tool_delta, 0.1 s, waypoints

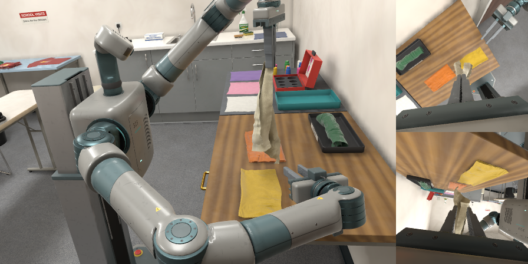R 225 508 787, -14 25 96, -99 -1 -15, 30. L 201 252 999, 2 100 -1, -55 0 -83, 2. Base. Camera 1497, -4 42 91, 100 9 0

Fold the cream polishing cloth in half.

R497509501498500499500 L485510499499499526504 B500500500
